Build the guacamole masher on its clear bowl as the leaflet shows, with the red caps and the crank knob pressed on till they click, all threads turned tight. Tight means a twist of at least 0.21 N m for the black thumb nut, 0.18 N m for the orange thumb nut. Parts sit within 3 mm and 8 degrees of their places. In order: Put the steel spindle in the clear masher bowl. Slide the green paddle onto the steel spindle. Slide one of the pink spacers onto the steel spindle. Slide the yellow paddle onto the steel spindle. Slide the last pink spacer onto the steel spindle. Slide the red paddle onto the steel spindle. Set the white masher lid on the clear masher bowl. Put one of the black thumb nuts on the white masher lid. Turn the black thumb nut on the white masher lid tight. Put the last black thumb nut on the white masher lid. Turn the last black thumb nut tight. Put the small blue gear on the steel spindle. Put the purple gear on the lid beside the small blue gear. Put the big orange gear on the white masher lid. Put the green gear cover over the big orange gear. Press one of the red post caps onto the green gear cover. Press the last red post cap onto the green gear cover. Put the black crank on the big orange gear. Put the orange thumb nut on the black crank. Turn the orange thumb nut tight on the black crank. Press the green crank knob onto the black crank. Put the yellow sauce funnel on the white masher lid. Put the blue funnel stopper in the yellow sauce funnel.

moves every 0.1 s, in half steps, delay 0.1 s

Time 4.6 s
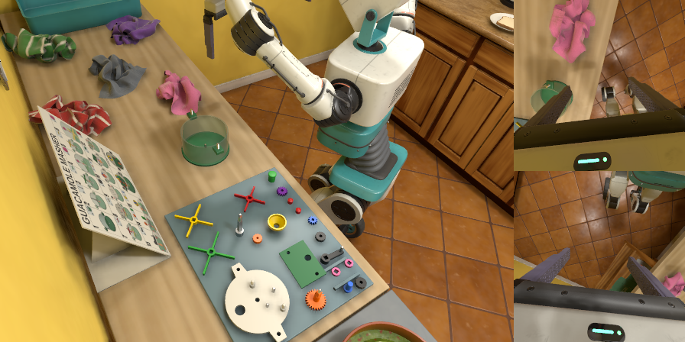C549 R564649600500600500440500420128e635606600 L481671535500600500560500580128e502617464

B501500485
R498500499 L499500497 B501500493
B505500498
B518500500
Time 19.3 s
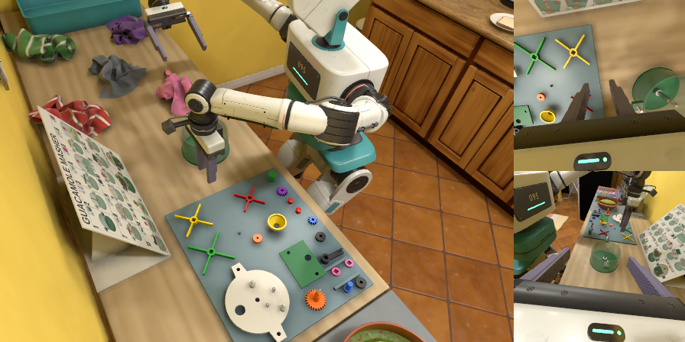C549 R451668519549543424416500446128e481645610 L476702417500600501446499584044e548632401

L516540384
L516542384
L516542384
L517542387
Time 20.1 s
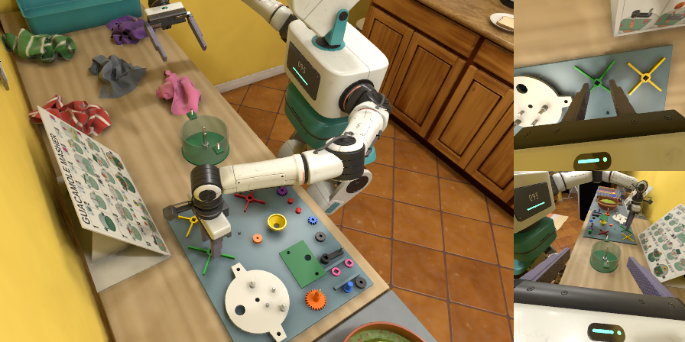C549 R451668519549543424416500446128e481645610 L482719373500600501446499584044e554647390

hold
hold
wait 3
L497500501
hold
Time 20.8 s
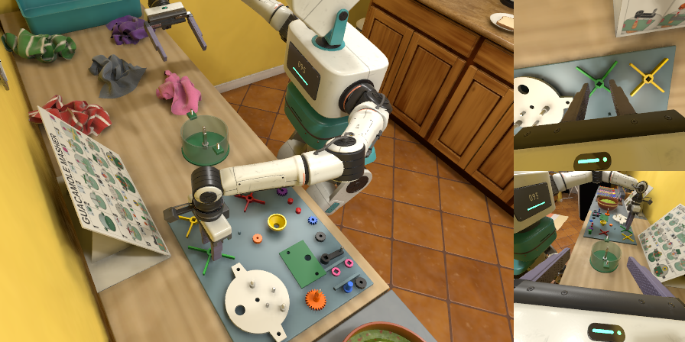C549 R451668519549543424416500446128e481645610 L482719372500600500446500584044e555648390

hold
hold
L500518500500502500500
L501534498498502499460
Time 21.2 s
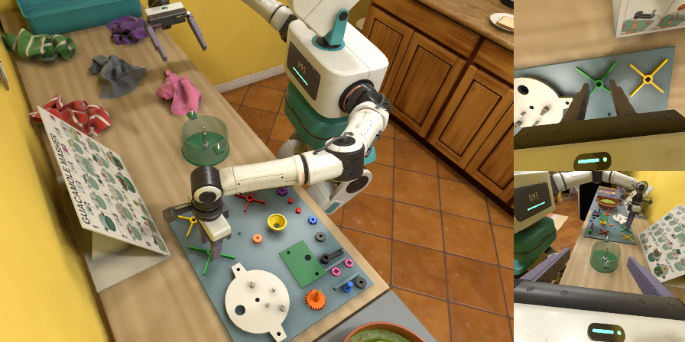C549 R451668519549543424416500446128e481645610 L481720373500600500446500584044e554648390

L501526498498500499460
L500508500500500500460
hold
L500500500500500500460
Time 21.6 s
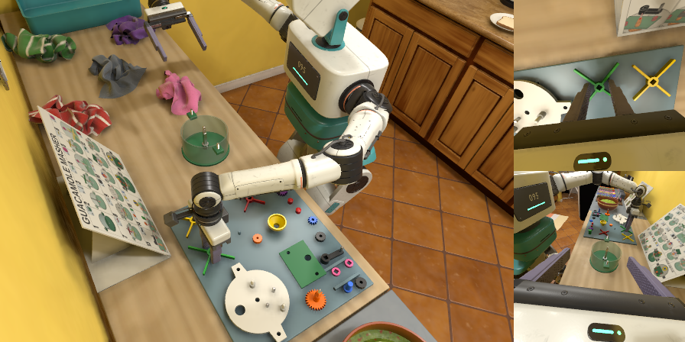C549 R451668519549543424416500446128e481645610 L482724372500600500447500585031e554650390

hold
hold
hold
L500464504
L498428512500498500500
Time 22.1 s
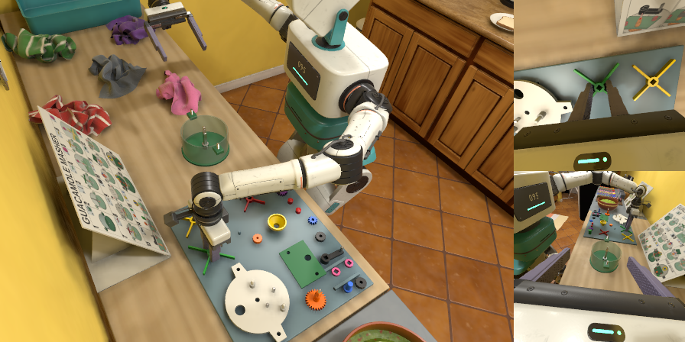C549 R451668519549543424416500446128e481645610 L482724372501600500447501585029e554650390

L494418546500490500500
L489428580500482500500
L487446602500476500500
L485462610503474499500e488462523
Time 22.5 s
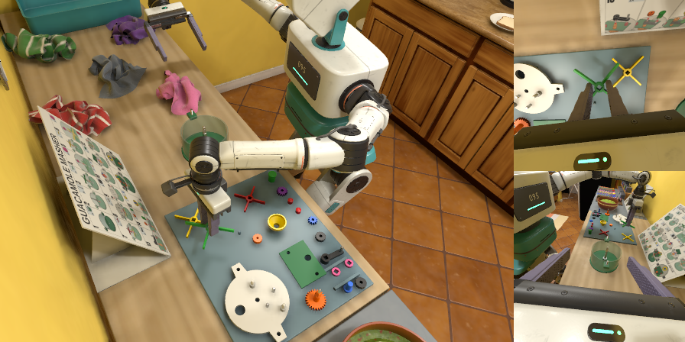C549 R451668519549543424416500446128e481645610 L480707385500600499439500579029e555642392

L483468613503474499500
L484470616500474500500
L484472616500472500500
L483470613502472501500
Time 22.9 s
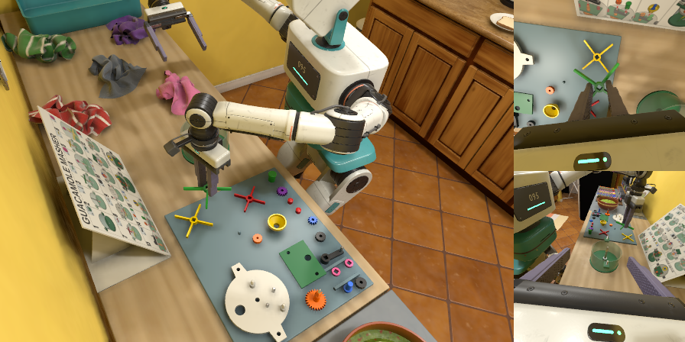C549 R451668519549543424416500446128e481644610 L477700410500600499424501565029e551634398

L483470613503474499500e469468547
L484470616503474499500e467466553
L484470616502472501500e466470556
L482470615502472501500e466472561
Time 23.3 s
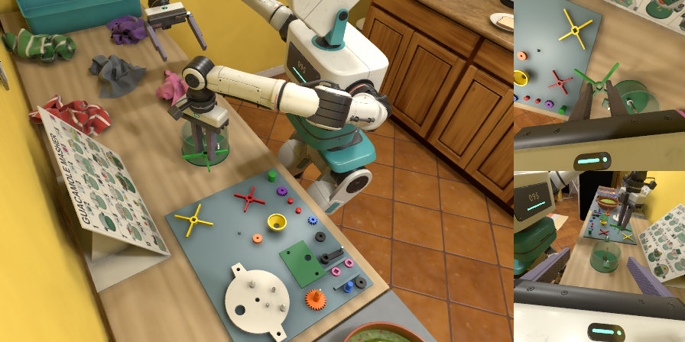C549 R451668519549543424416500446128e481644610 L473693436500600500412501548029e544627408

L483472613502474501500e464476567
L483478613500474500500e467480571
L486502608500476500500e465490565
L486530595502478501500e467502553
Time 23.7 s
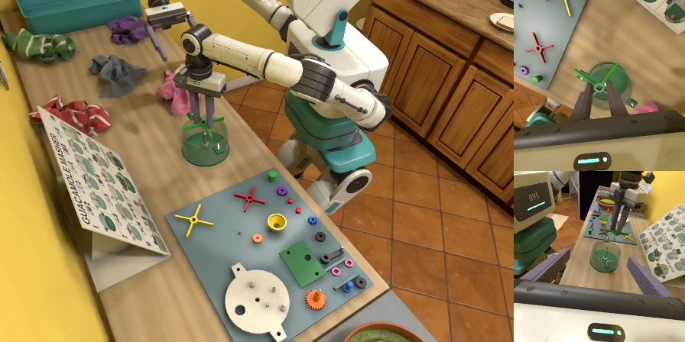C549 R451668519549543424416500446128e481645610 L470688461500600499404501529029e536622423

L492554554502486501500
L498560517
L500538500
hold
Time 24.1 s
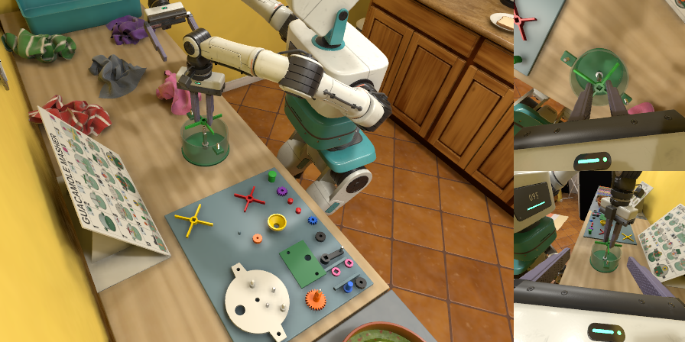C549 R451668519549543424416500446128e481644610 L468699471500600500402500521029e531624430

L500500500
hold
L500502500
L500510500
L500524500
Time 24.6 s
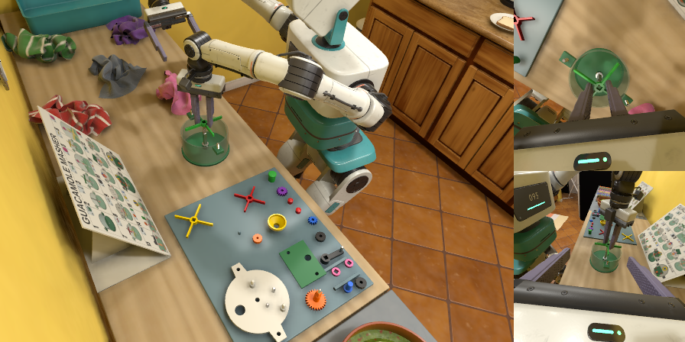C549 R451668519549543424416500446128e481644610 L468700471500600500402500522029e530625430

L501542498
L501558498
L500566500
L499564502e489520499
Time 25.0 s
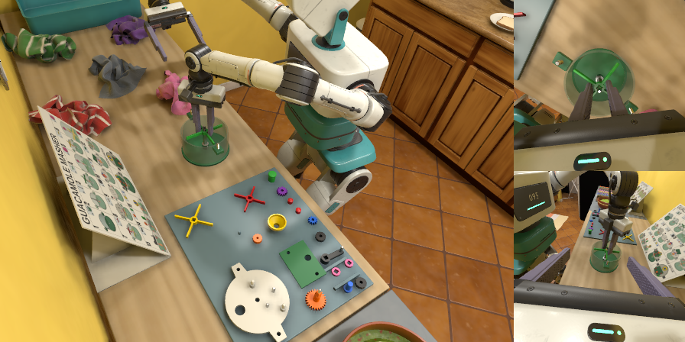C549 R451668519549543424416500446128e481644610 L468710471500600500402500521029e529628428

L500552500
L500536500
L500518500
hold
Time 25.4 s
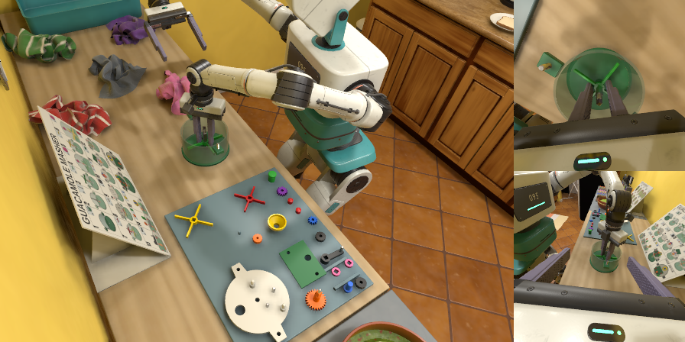C549 R451668519549543424416500446128e481645610 L468720471500600500402500522029e526632428

hold
L500500500
hold
hold
hold
L500500500500500500513
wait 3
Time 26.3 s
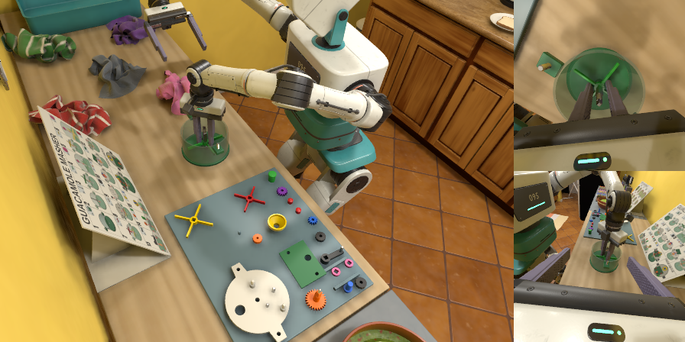C549 R451668519549543424416500446128e481645610 L468720471500600500402500522029e526632428

hold
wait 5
L501500498
hold
hold
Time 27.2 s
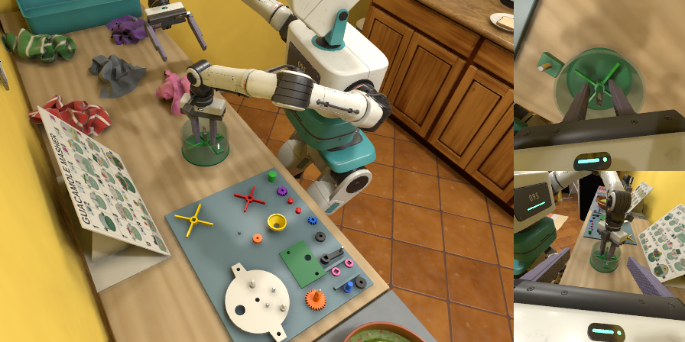C549 R451668519549543424416500446128e481645610 L469720471500600500402500521042e526632428

hold
L500462500
L500420500
L500392500
L504384497500498500500e526456511
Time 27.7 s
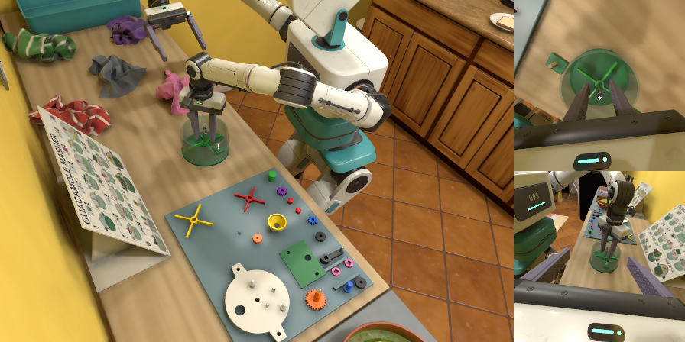C549 R451668519549543424416500446128e481645610 L468712471500600500402500521042e528629428

L519390481500494500500
L541410461500488500494
L563452436500482500500
L581492420501476498500e580478427
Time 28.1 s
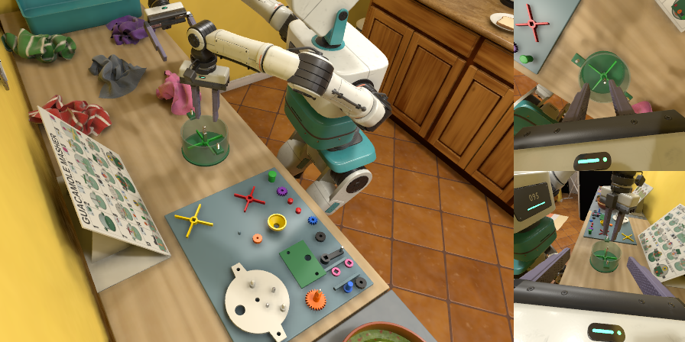C549 R451668519549543424416500446128e481645610 L473688466499600500401499517042e537619426

L589516413499474497500e588488424
L589522413499474497500e589500425
L587524413499474497500e592510429
L587524413500474500500e596518433
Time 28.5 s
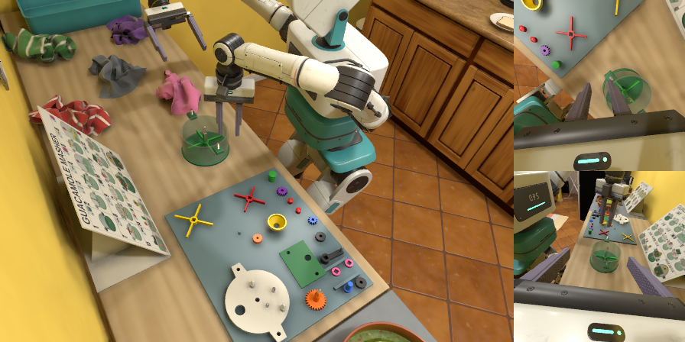C549 R451668519549542424416500446128e481645610 L491689448499600500400499498036e556617409

L590526412498474499500e596534433
L590526412499474497500e595556432
L587524413499474497500e594576434
L588524411499472497500e597586445
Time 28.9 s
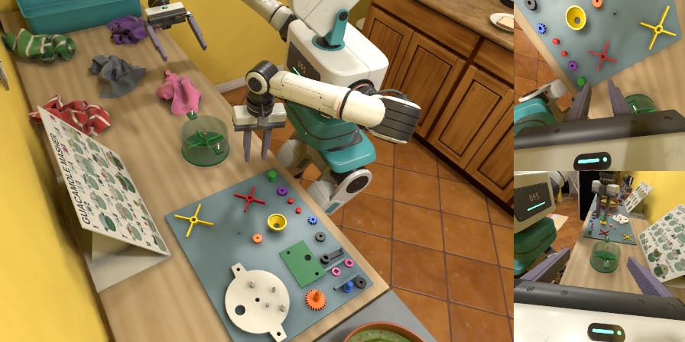C549 R451668519549542424416500446128e481645610 L511695429499600501402499478036e578625393

L590524412499472497500e598594457
L590524412499474497500e596602469
L589524409498474499500
L584524413497474496500
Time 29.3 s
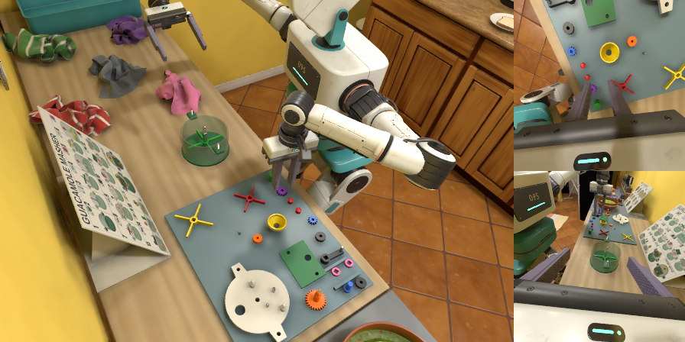C549 R451668519549542424416500446128e481645610 L530700410499600501409500459036e600646383

L571520429497478496500
L558516442497484496500
L549514449499486497500
Re502500501 L543512453498486499500e534538513
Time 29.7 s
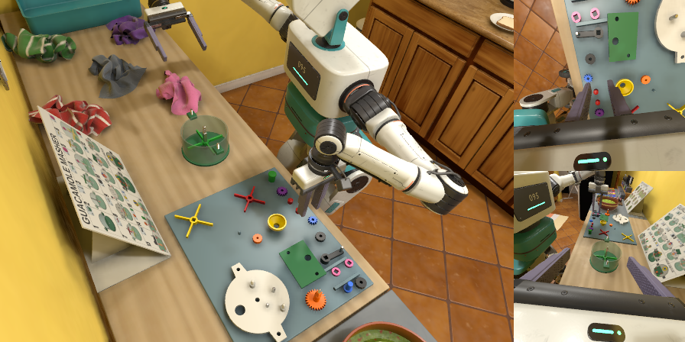C549 R451668519549543424416500446128e481645610 L546704394499600501417500445036e615666383

L537510461498488499500e532518512
Re500500500 L533508468497490496500e529506513
L529506470498492499500e527504512
L529508470498492499500e525506513
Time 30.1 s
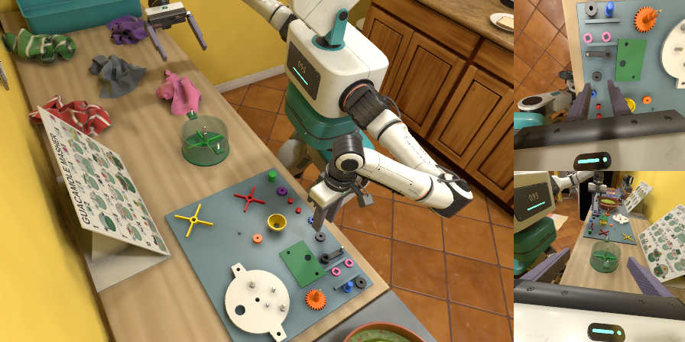C549 R451668519549543424416500446128e481644610 L554706385500600500422500437036e622671387

L529508470498492499500e525506513
L536512467500490500500e527506517
L556528446500484500500e548504530
L567544434500480500500e555492538
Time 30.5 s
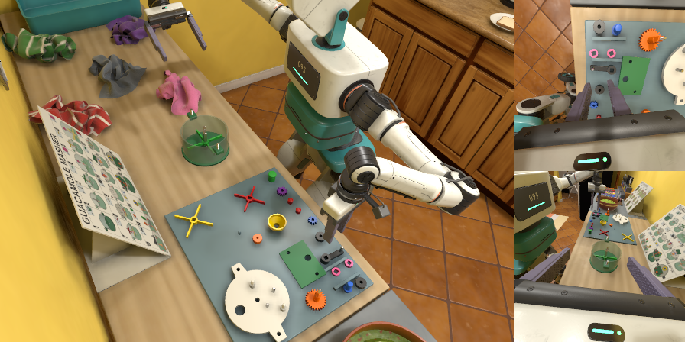C549 R451668519549543424416500446128e481645610 L561708378500600500426500432036e628673390

L552554448500484500500e548484534
L529554470498492499500e533480524
L511532488498496499500e515486510
Le504498505
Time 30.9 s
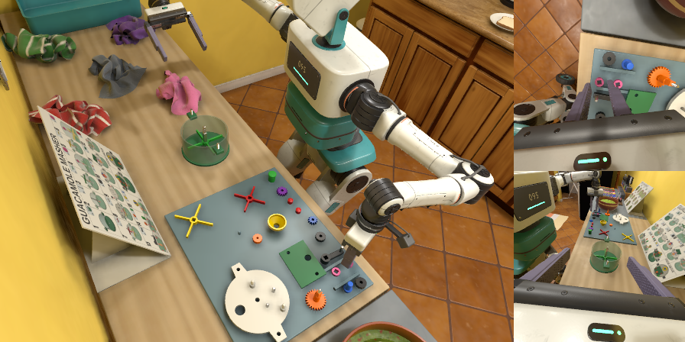C549 R451668519549543424416500446128e481645610 L572719367500600501434500424036e639670397

hold
hold
L501516503
L501530503500500500464
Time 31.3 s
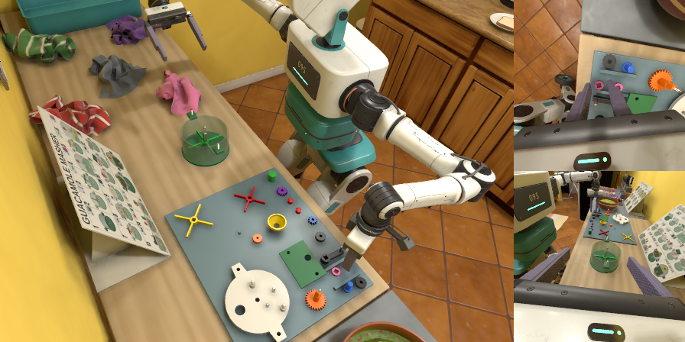C549 R451668519549543424416500446128e481645610 L573720367500600500435500424036e639670397

L501522503
hold
hold
hold
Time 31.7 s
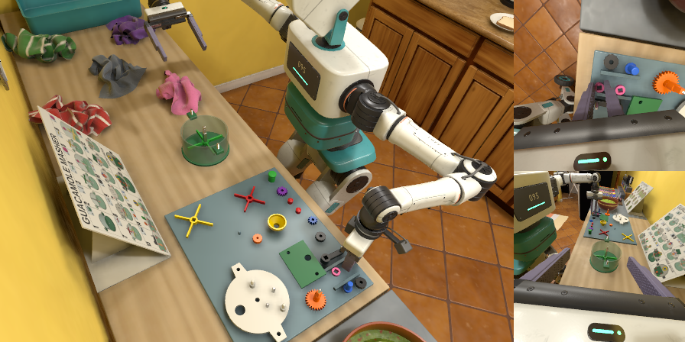C549 R451668519549543424416500446128e481645610 L573724367500600500435500424020e640670398

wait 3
L497500501
hold
hold
L496462503
Re500500500 L491424509500502500500e484484487
Re500500500 L467416532e473468479
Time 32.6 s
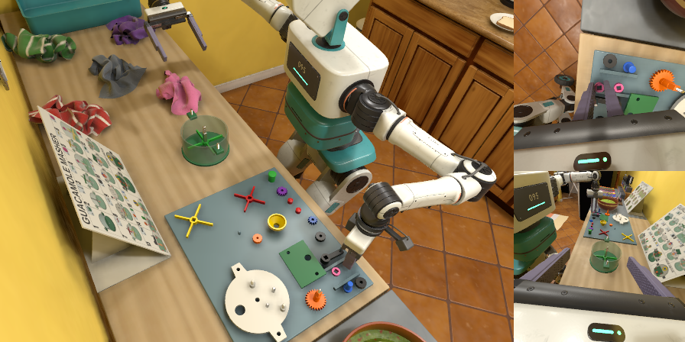C549 R451668519549543424416500446128e481645610 L572719368499600500435500424020e640670398

L442430558501504498500e458472469
L423452577501506498500
L415470584500506500500
L412478585502506501500
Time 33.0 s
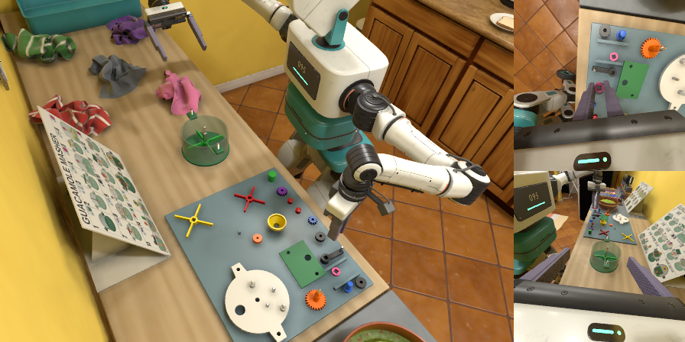C549 R451668519549543424416500446128e481644610 L559705381500600499432500426020e630665391

L411480587502506501500
L411482587502506501500
L411482587502506501500e379498472
L412480585502506501500e375486484
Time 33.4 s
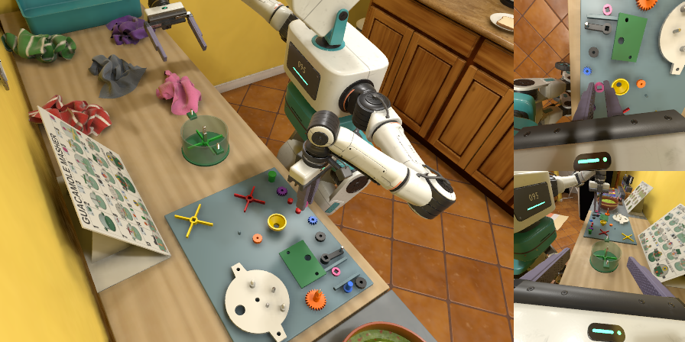C549 R451668519549543424416500446128e481644610 L539701400500600499429500430020e607666381

L414480586502506501500e380472495
L413480587502508501500e390452507
L411480587502508501500e399432519
L412480585501506503500e404430531
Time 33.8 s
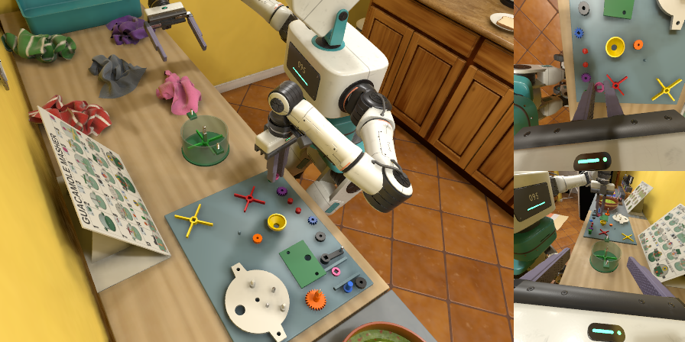C549 R451668519549543424416500446128e481645610 L520696420501600500425501434020e580660380

L412482585501506503500e408432542
L411482587501506503500e408440551
L411480587501506503500e406456559
L411480587501506503500e406470566
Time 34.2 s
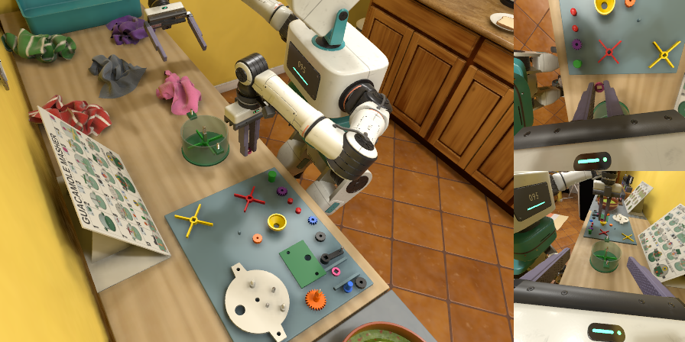C549 R451668519549543424416500446128e481644610 L501692439501600499422500437020e558644389

L409482586502506501500e412478573
L409482586502508501500
L410486584501508503500
L414506581503506504500
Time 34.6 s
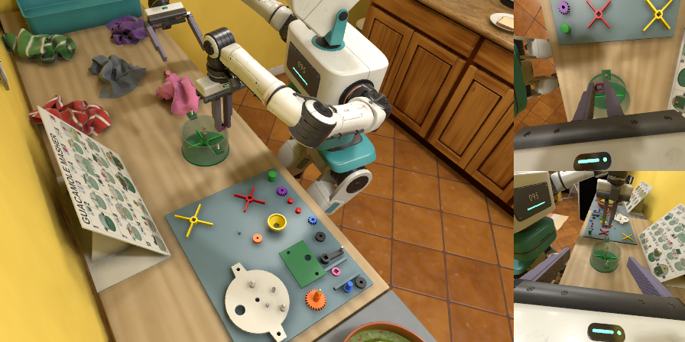C549 R451668519549543424416500446128e481645610 L482688458502600499419501441020e537638407

L423532573503506504500
L452556545
L480564517
L496542500
